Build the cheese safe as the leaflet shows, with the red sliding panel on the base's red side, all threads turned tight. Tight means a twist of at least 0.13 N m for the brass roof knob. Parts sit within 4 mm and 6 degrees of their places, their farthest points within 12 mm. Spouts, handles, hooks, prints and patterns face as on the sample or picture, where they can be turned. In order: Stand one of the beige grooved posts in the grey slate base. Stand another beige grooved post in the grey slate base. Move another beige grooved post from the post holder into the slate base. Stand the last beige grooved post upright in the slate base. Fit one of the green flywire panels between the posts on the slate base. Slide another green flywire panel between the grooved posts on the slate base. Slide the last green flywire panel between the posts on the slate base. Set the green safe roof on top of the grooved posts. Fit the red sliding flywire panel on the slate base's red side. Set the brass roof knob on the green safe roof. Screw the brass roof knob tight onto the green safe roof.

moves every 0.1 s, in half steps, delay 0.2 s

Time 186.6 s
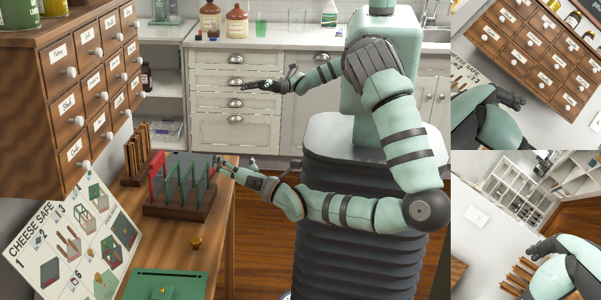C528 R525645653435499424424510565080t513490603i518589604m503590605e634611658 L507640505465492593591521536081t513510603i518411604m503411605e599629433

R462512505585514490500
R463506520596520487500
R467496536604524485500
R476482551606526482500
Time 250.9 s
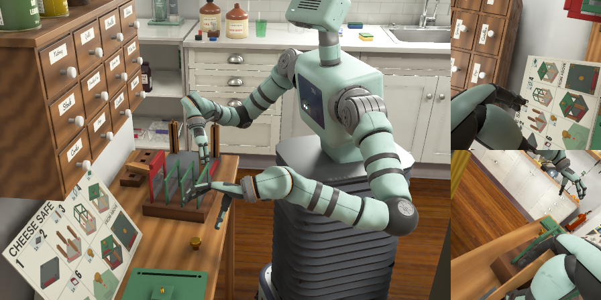C528 R484688592514599490516488402033t512516605i518561605m504561605e515677667 L487663479437571468576550459081t513510603i518411604m503410605e602659469

R502508504499494497500t502504500
R498508503502520501500t502505500
R496508502502534504500
R495508504502538504500t501506499e530526504
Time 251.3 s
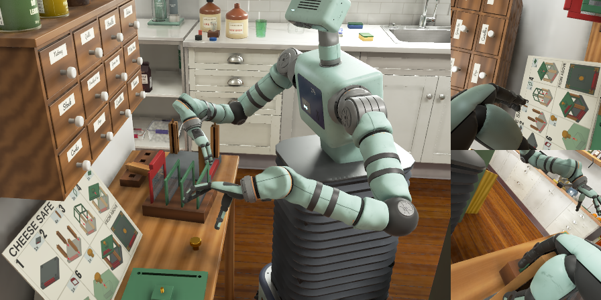C528 R485688592516598492524488404034t513514605i518561605m504561605e514675667 L487663479437571468576550459081t513510603i518411604m503410605e602658469

R495508504502538504500e531526502
R495506504503536507500t501506499e528520503
R496504502503536507500
R495504504503538507500t500506499
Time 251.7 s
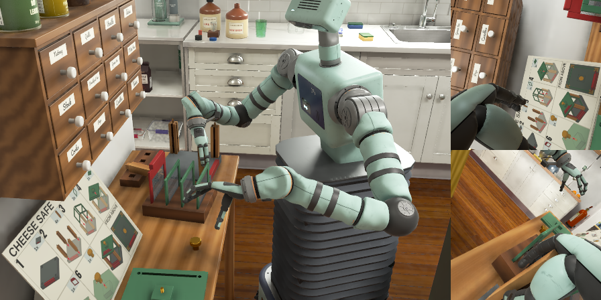C528 R483688592509599492497492400033t514516605i518561605m504561605e519680668 L487663479437571468576550459081t513510603i518411604m503410605e602658469

R495504504503538507500
R495504504503534507500e524518495
R498504503501522503500
Rt499506499
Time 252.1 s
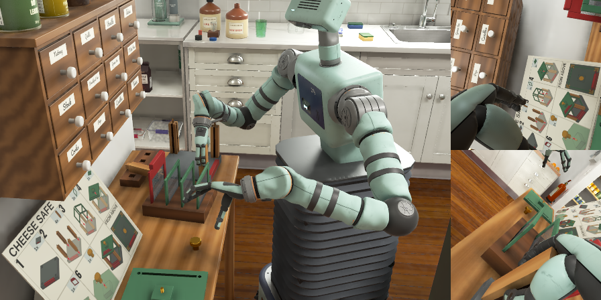C528 R482688593502600494474495404032t514516605i518561605m504561605e523682669 L487663479437571468576550459081t513510603i518411604m503410605e602658469

hold
hold
R502504501t499500500i500506500m500506500
R504504500t499498500
R506504501t499498500m500505500
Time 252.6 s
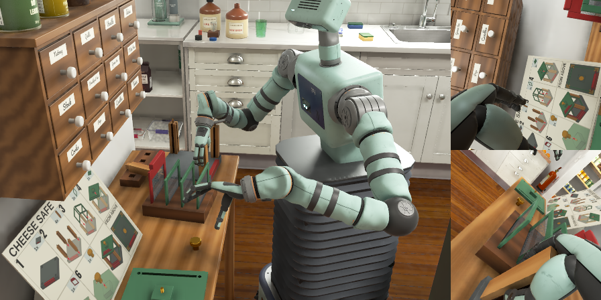C528 R482688593501600494468495405032t513517604i518561605m504562605e523683669 L487663479437571468576550459081t513510603i518411604m503410605e602658469

R506504501t499498499
R504500500t499497499
R503496502500500500500
R502494501t500497500
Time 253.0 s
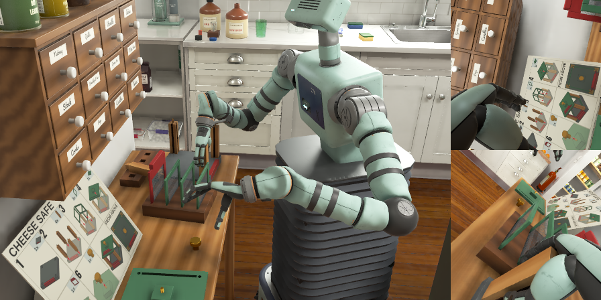C528 R483688592501600494468495406040t512514604i518567605m503567605e524683669 L487663479437571468576550459081t513510603i518411604m503410605e602658469

R502492501
R502488504t501499501
R502482504
R502468501
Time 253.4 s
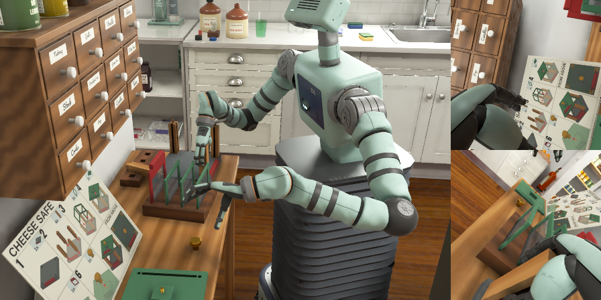C528 R483687592502600494468495405043t512511604i518567605m503567605e523682669 L487663479437571468576550459081t513510603i518411604m503410605e602658469

R500452500e470478499
R499434502e459466499
R493424503501500503500e448456502
R480434507503502507500e451456501
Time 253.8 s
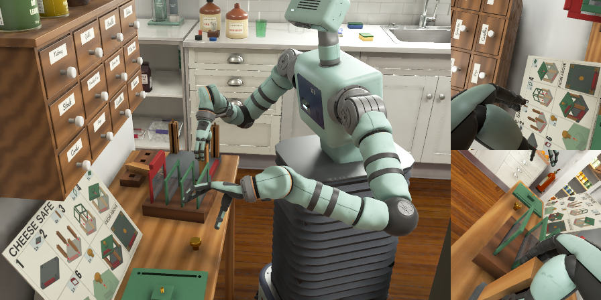C528 R483679592501600494468495406044t513511605i518567605m503567605e516677669 L487663479437571468576550459081t513510603i518411604m503410605e602658469

R463452508506504510500e463464496
R440478511509506517500e478480489
R424504515512506523500e491498483
R414522516512508526500
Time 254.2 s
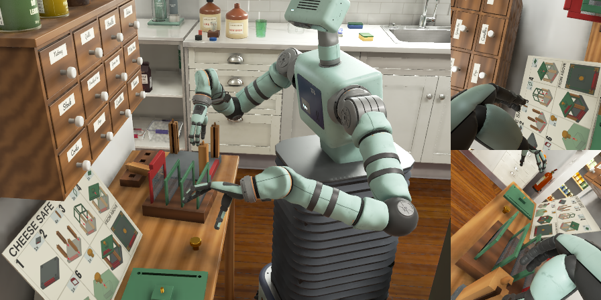C528 R474667594493600499465496406043t513511605i518567605m503567605e508669669 L487663479437571468576550459081t513510603i518411604m503410605e602658469

R407532515513508529500
R411542512514508527500i500501500
R417550511512506523500
R420558508511506521500
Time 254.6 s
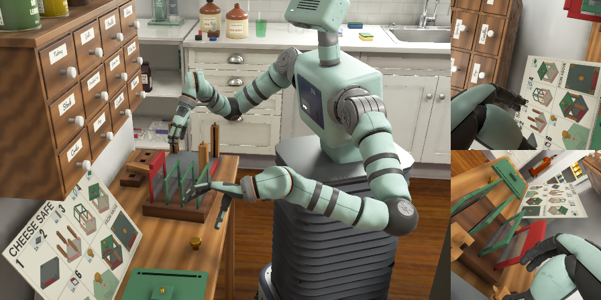C528 R453674597475596509461499408044t513511605i518567605m503567605e508671664 L487663479437571468576550459081t513510603i518411604m503410605e602658469

R429564506510506518500
R443560506507504516500
R459548503504502512500
R476532502503502507500
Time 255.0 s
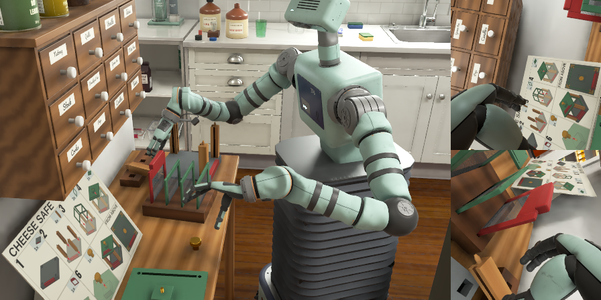C528 R437687598464592517457500410044t513511605i518568605m503567605e509672661 L487663479437571468576550459081t513510603i518411604m503410605e602658469

R490520501502500504500
R499510502
hold
hold
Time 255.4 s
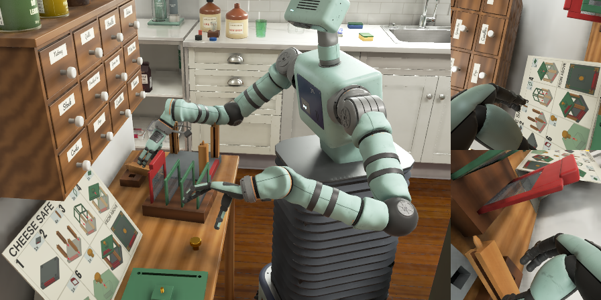C528 R433692599461590519457501410044t513511605i518568605m503567605e509673660 L487663479437571468576550459081t513510603i518411604m503410605e603658469

hold
R502496501e484476523
Re467448548
Re461430554
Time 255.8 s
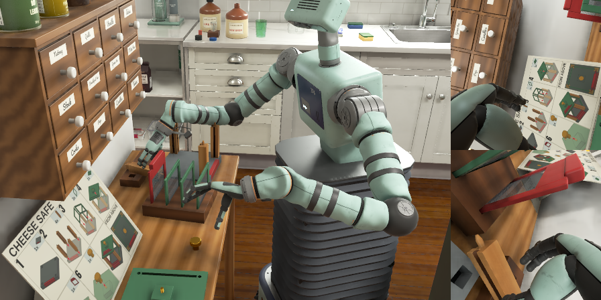C528 R433692598461590519457501410044t513511605i518568605m503567605e508671662 L487663479437571468576550459081t513510603i518411604m503410605e602658469

Re461424546
Re461420537
Re466418526
Re469418517
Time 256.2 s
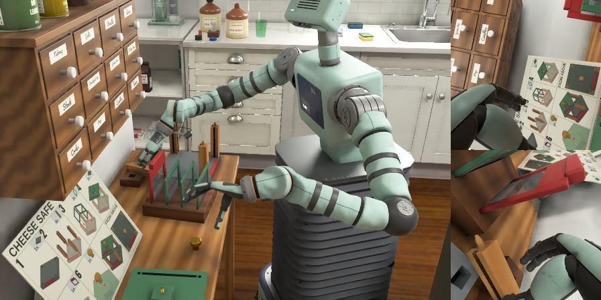C528 R433692598460590520457501410044t513511605i518568605m503567605e499655673 L487663479437571468576550459081t513510603i518411604m503410605e603659469

Re473420507
Re475422499
R502496501e477422491
Re479428485
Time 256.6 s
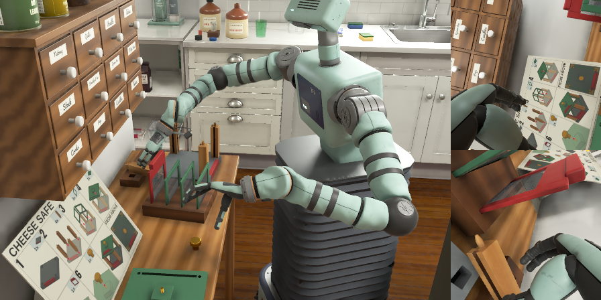C528 R433692599460590519457500410044t513511605i518568605m503567605e493637675 L487663479437571468576550459081t513510603i518411604m503410605e603658469

R502498501500500500500e488452488
Re495482492
hold
hold
